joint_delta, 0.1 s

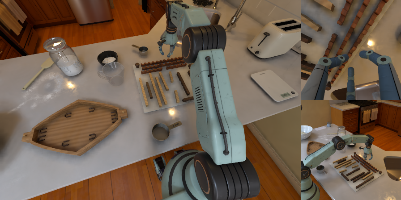R joints 10 50 45 1 76 -7, 646 -120 77, 0 0 -100, 100 -6 0, 37, tips 0 -15 146, 28 16 147, -28 16 147. Torso joints 276. Base. Camera 37 191 596, 49 -15 -86, -30 -96 0

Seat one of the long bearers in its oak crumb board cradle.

R499499503500498501500t500500500i501500500m500500500
